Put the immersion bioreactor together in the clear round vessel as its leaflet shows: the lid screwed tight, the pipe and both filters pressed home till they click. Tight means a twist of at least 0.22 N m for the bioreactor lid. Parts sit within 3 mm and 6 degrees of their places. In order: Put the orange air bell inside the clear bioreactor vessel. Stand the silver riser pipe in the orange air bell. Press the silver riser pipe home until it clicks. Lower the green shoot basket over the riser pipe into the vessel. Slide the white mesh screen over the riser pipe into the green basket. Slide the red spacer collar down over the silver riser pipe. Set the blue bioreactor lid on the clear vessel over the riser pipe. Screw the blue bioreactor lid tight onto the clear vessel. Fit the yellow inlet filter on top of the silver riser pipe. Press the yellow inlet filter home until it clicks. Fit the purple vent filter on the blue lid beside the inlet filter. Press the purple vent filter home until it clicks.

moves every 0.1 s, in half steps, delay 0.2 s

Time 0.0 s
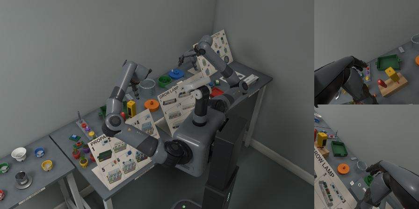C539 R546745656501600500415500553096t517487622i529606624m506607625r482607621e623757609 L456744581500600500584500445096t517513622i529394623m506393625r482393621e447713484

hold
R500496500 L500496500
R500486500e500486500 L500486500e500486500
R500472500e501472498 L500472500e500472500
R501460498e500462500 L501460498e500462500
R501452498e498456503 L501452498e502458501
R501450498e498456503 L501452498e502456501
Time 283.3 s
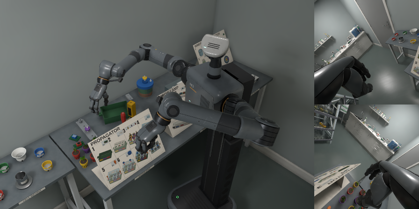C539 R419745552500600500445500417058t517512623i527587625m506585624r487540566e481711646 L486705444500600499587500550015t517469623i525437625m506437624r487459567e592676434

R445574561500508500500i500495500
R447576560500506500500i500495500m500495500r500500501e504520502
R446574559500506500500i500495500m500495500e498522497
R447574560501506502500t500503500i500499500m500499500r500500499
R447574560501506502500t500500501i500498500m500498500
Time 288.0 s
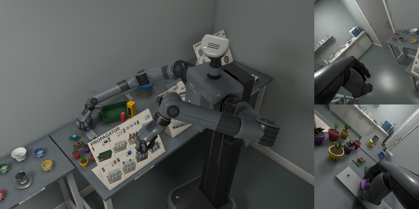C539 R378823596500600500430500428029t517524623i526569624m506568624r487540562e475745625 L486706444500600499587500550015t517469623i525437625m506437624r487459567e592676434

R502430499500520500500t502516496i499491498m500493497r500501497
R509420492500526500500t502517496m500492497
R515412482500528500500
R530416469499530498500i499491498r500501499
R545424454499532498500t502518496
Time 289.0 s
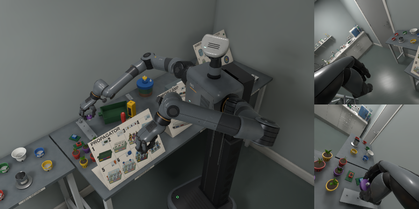C539 R391788582499600500406500467028t517524624i526569625m506568624r487542557e484727647 L486705444500600499587500550015t517469623i525437625m506437624r487459567e592676434

R562456432499532498500
R563456434500530500500e478512473
R562456435500528500500
R556460440499522498500
R546468451499514498500
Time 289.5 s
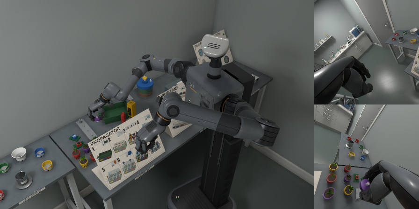C539 R409775564499600500400499496028t517524624i526569625m506568624r487542557e482730644 L486706444500600499587500550015t517469623i525437625m506437624r487459567e592676434

R528482472
R509496492501502497500
hold
R498500501
hold
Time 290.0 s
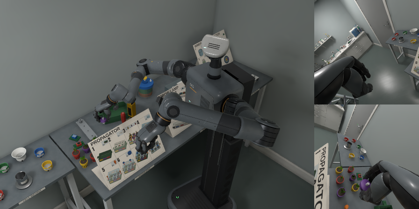C539 R419768554500600500400500508028t517524624i526569625m506568624r487542557e477733637 L486706444500600499587500550015t517469623i525437625m506437624r487459567e592676434

B500500495
B500500486
B500500474
R499502505 L498500504 B500500463
B500500454
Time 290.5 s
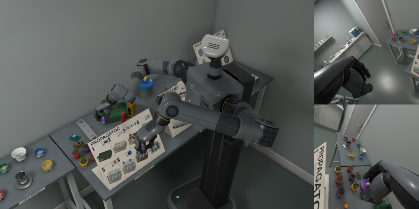C539 R419768556500600500400500509028t517524624i526569625m506568624r487542557e478733638 L484706445500600499588500548015t517469623i525437625m506437624r487459567e590676434

L497498507 B500500447
B500500440
R501498502 B500500434
L500500500 B500500429
B500500424
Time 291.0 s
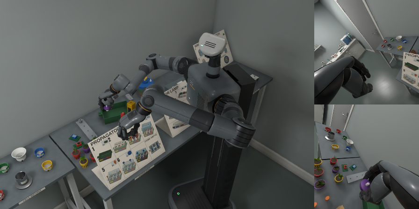C539 R421769586500600500404500527028t517524624i526569625m506568624r487542557e494733655 L465705465500600499595500532015t517469623i525437625m506437624r487459567e567676434

B500500421
B500500419
R502500501 B500500420
B500500422
B500500425
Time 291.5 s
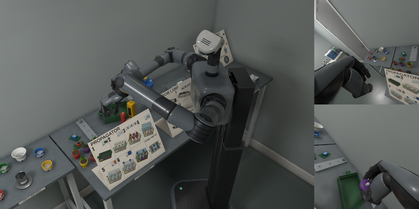C539 R436768630500600500415500553028t517524624i526569625m506568624r487542557e526733675 L443706501500600499600500504015t517469623i525437625m506437624r487459567e532676443

B500500430
B500500435
B500500441
B500500448
B500500458
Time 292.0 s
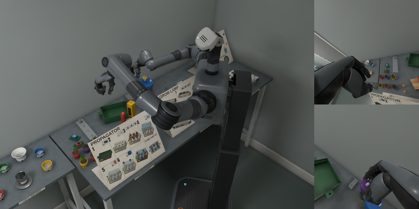C539 R461768666500600500434500575028t517524624i526569625m506568624r487542557e560733685 L433706541500600499597500476015t517469623i525437625m506437624r487459567e502676460

R498498498 B500500468
L501500494 B500500477
B500500487
R499500496
hold
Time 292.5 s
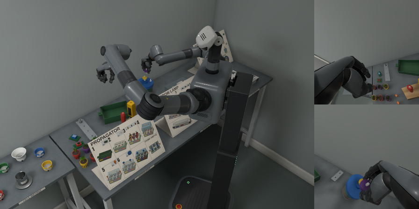C539 R479768683500600500446500584028t517524624i526569625m506568624r487542557e580733687 L432705563499600499592500461015t517469623i525437625m506437624r487459567e488676473

hold
L500500498
hold
hold
hold
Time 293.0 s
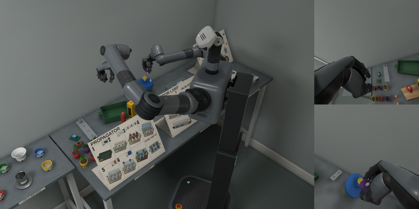C539 R480768683500600500446500584028t517524624i526569625m506568624r487542557e580733687 L432706564499600500592500461015t517469623i525437625m506437624r487459567e488676473

E488500
E463499
E430499
E398499
Rt503517495i499490497m500493498r500501499 E373500
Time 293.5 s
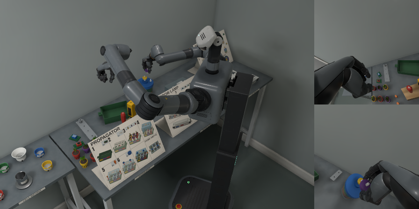C539 R480768683500600500446500584028t517524624i526569625m506568624r487542557e580733687 L432706563499600500592500461015t517469623i525437625m506437624r487459567e488676473

E360500
E359500
E372500
E395500
E429500
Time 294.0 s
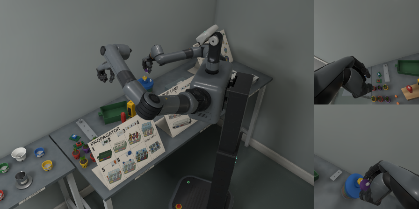C539 R480768683500600500446500584028t517524623i526569624m506568624r486543556e580733687 L432706564499600499592500461015t517469623i525437625m506437624r487459567e488676473

hold
hold
hold
hold
hold
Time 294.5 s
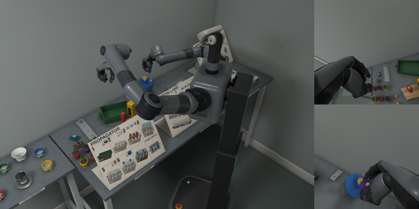C539 R480768683500600500446500584028t518524623i526569624m506568624r486543556e580733687 L432706564499600499592500461015t517469623i525437625m506437624r487459567e488676473

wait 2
R505516521
R510534546499500502500
R514546561498498503500
R517552567498498503500
R517554567
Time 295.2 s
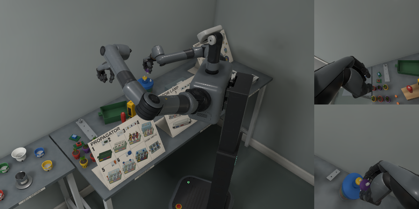C539 R481773690500600499446500584028t518524623i526569624m506567624r486543556e583733687 L432706563500600500592500461015t517469623i525437625m506437624r487459567e488676473

R514554561499500502500
R509556540499500502500
R505552518499500502500
R502532504t501517496
hold
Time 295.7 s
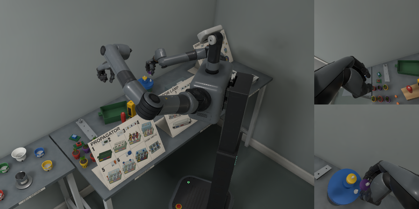C539 R484788704498600497445501584028t518524623i526569624m506567624r486543556e590735686 L432706564499600500592500461015t517469623i525437625m506437624r487459567e488676473

R500500500
hold
R500502500
R500512500504500498500
R499526502508500496500
R497532501507500497500
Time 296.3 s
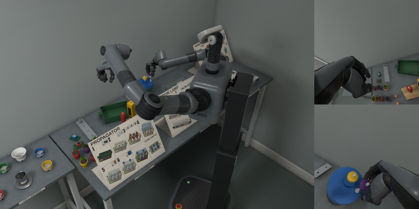C539 R484791705498600497445501584028t517524623i526569624m506568624r486543556e590736685 L432706563499600500592500461015t517469623i525437625m506437624r487459567e488676473

R498532499e495510497
R500528500
R500522500
R501514498
hold
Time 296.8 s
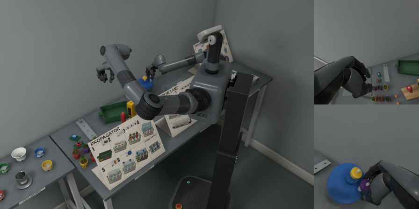C539 R484799705500600501445499584028t517524623i526569624m506568624r486543556e588740684 L432706564499600499592500461015t517469623i525437625m506437624r487459567e488676473

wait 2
Rt501509498i500495499m500496499
Rt501500500i500500501m500499500
Rt500499500i500501500m500501500
Rt500498500i500501500m500502500
Rt500498500i500502499m500502500
Rt500497500i500503500m500503500
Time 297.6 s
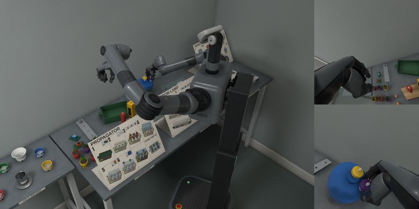C539 R484800705499600501445499584031t517522623i526570625m506568625r486543556e588740684 L432706563499600500592500461015t517469623i525437625m506437624r487459567e488676473

Rt500495500i501507500m500507500r500499504
Ri500505500r500497506
Rr500497507
Rr500499506
R500494500r500500505
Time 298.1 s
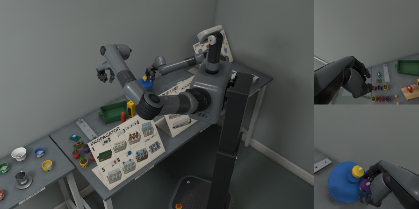C539 R484801705500600501445499584042t517518623i526577625m506575625r487541559e588741684 L432706564499600499592500461015t517469623i525437625m506437624r487459567e488676473

R500486500
R500478500
R500474500498500499500
R502478501
R502486501
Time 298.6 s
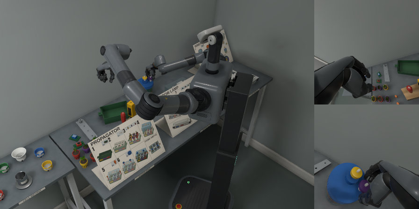C539 R484798705500600501445499584044t517517623i526577624m506577625r487540566e589739684 L432706564499600499592500461015t517469623i525437625m506437624r487459567e488676473

R502494501
R502498501
hold
hold
hold
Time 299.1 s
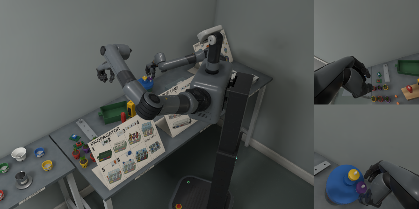C539 R484795705500600500445500584044t517517623i526577624m506577625r487540566e589738685 L432706564499600499592500461015t517469623i525437625m506437624r487459567e488676473

Rt500505500i500495500m500494500
Rt500511500i499489500m500489500
Rt500511500i499489500m500488500
Rt500510500i499489500m500488500
Rt500509500i500496500m500494500
Rt500502500i500496500m500495499
Rt500502500i500496500
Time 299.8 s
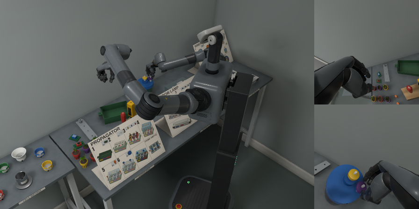C539 R484795705500600500445500584022t517527623i525566624m506565625r487540566e589738685 L432706564499600499592500461015t517469623i525437625m506437624r487459567e488676473

Rt500499500i500499500m500499500
Rt501505499i500499499m500497499
Rt500501500i500499500m500500501
Rt500502500m500499500
Rt501507498i500496499m500497499r500500498
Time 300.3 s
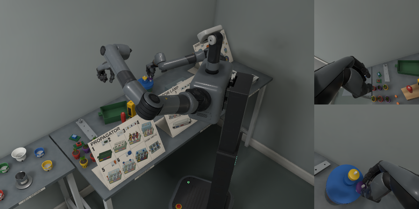C539 R484795705500600500445500584013t517531623i525561624m506560624r487540566e589738685 L432706564499600499592500461015t517469623i525437625m506437624r487459567e488676473

Rt500500501i500499500m500501500r500500501
Rt500502500i500499500m500499500r500500501
R500502500t500506498i500497499m500497498r500500499
R500506500t500499500i500500501m500501500r500500501
R500508500
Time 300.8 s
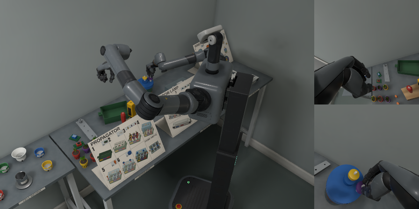C539 R484795705500600500445500584008t517535623i525559624m506559624r487540566e589738685 L432706564499600499592500461015t517469623i525437625m506437624r487459567e488676473

R501508498t500495502i500502501r500500501
R503508499
Rt500499501i500502500
R500508500
R500508500498500499500t500501500
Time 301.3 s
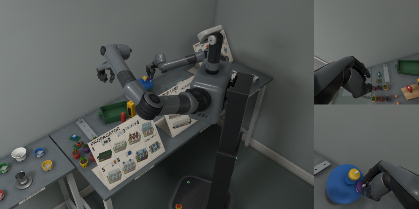C539 R484796705500600501445499584009t517533624i525559625m506559624r487540567e589738684 L432705563499600500592500461015t517469623i525437625m506437624r487459567e488676473

hold
Ri500502501
Rt500507500i500497501m500496501
Ri500496500
Ri500495500m500495500
Rt500501499i500500499m500494500
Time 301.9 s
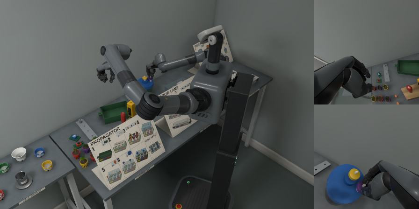C539 R484795705499600500445499584008t517534624i525559625m506559624r487540567e589738684 L432705563499600500592500461015t517469623i525437625m506437624r487459567e488676473

Rt501508498i500496499m500498499
Rt501511496i500495498m500498498r500500498
Rt501511497r500500497
hold
Rr500500497
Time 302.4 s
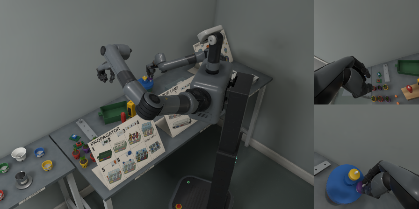C539 R484795705499600500445499584002t516537624i524557625m506553624r487540566e589738684 L432705563499600500592500461015t517469623i525437625m506437624r487459567e488676473

hold
hold
R501518503r500501498
R502528501
R502538501
R501546503
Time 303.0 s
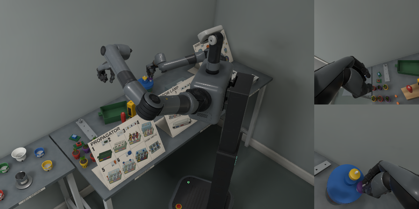C539 R484795705499600500445499584000t515538624i524557625m506552623r487541562e589739684 L432705563499600500592500461015t517469623i525437625m506437624r487459567e488676473

R501552503
R501558503
R501560503
R501562506
hold
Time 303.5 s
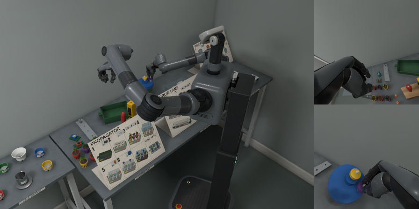C539 R484796704498600501445498584000t514539624i524557625m506552623r487541561e588740684 L434705562499600500592501461015t517469623i525437625m506437624r487459567e488676473

R501560506
R502548504
R504536501
R506520499e506494502
R505510496e505490503
R505506496
hold
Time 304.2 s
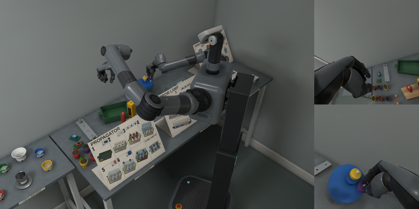C539 R484796704499600500445499584000t514539624i524557625m506552623r487541561e589739684 L432706563499600500592500461015t517469623i525437625m506437624r487459567e488676473

hold
Rt502508498i499493498m500499500r500500499
Rt502509497i499492498r500501498
Rt501507498i499494498
R501502498t501502499i500498499r500500501
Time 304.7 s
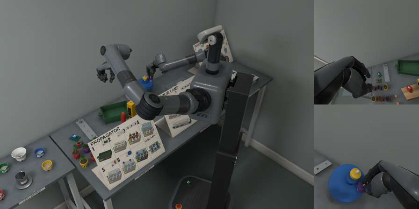C539 R485796704499600500445499584000t515541623i524558625m506553623r487541561e589738685 L432705563499600500592500461015t517469623i525437625m506437624r487459567e488676473

R501498498t500499500i500501500m500501500
R500496500t500498500i500501500m500502500
R500494500t500498500i500502500m500503500
R501488498t500497500i500502500m500503500
R501480498t501493500i501505499m500506500r500500501
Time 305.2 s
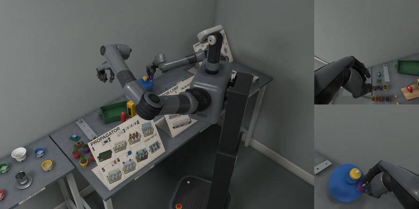C539 R485795704500600500445500584001t515539623i525560625m506554623r487541561e589738685 L432706564499600499592500461015t517469623i525437625m506437624r487459567e488676473

R500472500t501493500i500504500m500506501r500499503
R500468500i500501499m500505501r500499504
R502468501t501497500m500503501r500499504
R500468500i500499500r500500503
R500480500
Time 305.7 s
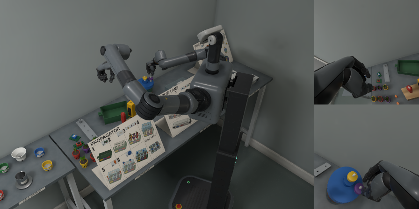C539 R485788704500600500445500584014t516532623i525563625m506561624r487540564e590735685 L432705564499600499592500461015t517469623i525437625m506437624r487459567e488676473

Rm500501500r500500501
hold
hold
hold
R499480494500494500500t500497500i500502499m500503500
R498458489500488500500t500491500i501508499m500509500
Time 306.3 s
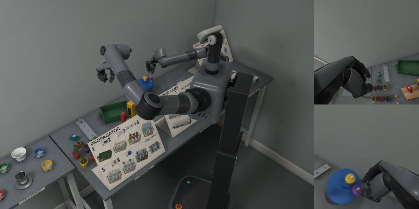C539 R485785704500600500445500584015t516531623i525563625m506562624r487540566e590733686 L432706564499600499592500461015t517469623i525437625m506437624r487459567e488676473

R495442479500482500500t500486500i501513500m500514500
R493436468500480500500t500483500i502517500m500517500
R488424458500476500500t500482500i502518500m500518500e497462508
R487416452500474500500t500484500i501515500m500515500
R486410449500472500500
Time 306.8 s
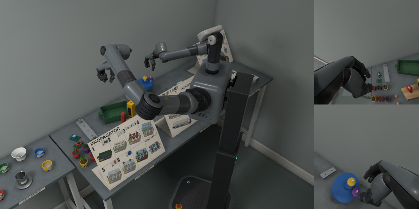C539 R484772698500600500434500575045t516516624i526578624m506578624r487540566e591728687 L432705564499600499592500461015t517469623i525437625m506437624r487459567e488676473

R486408447500470500500
R486408447498470499500
R486408449498470499500
R486408449500470500500
R485408448500472500500
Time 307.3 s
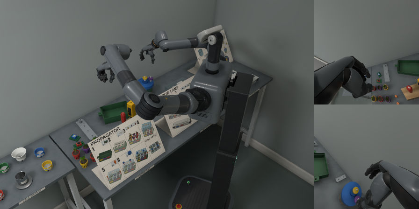C539 R480747684500600500416500554071t516503624i527590625m506590624r487540566e589719689 L432706563499600499592500461015t517469623i525437625m506437624r487459567e488676473

R486408447500472500500
R486408449498470499500
R486410449498470499500
R486414449500474500500
R487420455500480500500
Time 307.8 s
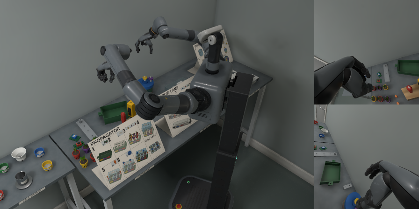C539 R476721670500600500404500528071t516503624i527590625m506590624r487540566e578714690 L432706563499600499592500461015t517469623i525437625m506437624r487459567e488676473

R490434462499486502500
R496462478499492502500
R500488493
hold
R501500503
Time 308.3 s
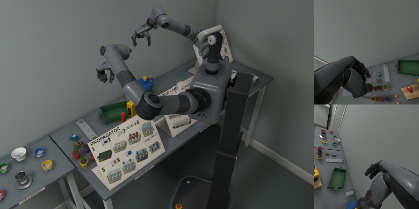C539 R473705660500600500401500514071t516503624i527590625m506590624r487540566e565708688 L432706563499600500592500461015t517469623i525437625m506437624r487459567e488676473

hold
hold
Lt500506500i501494500m500494500
Lt500512500i501489500m500488500
Lt500517500i501484500m500483500
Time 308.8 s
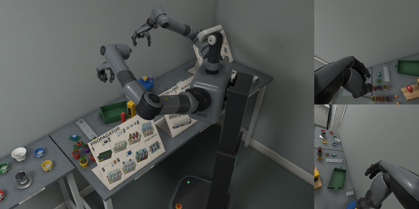C539 R473705660500600500401500514071t516503624i527590625m506590624r487540566e565708688 L432706564499600499592500461016t517469623i525437625m506437624r487459567e488676473

Lt500519500i502483500m500482500
Lt500518500i502483500m500483500
Lt500512500i501489500
hold
hold
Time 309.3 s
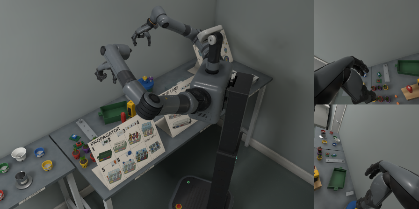C539 R473705661500600500401500514071t516503624i527590625m506590624r487540566e565708688 L432706564499600499592500461063t517493624i527413625m506414624r487459567e488676473

hold
hold
hold
hold
hold
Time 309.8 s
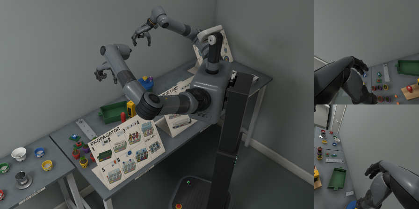C539 R473705660500600500401500514071t516503624i527590625m506590624r487540566e565708688 L432706564499600499592500461070t517497624i527411625m506410624r487459567e488676473

hold
hold
hold
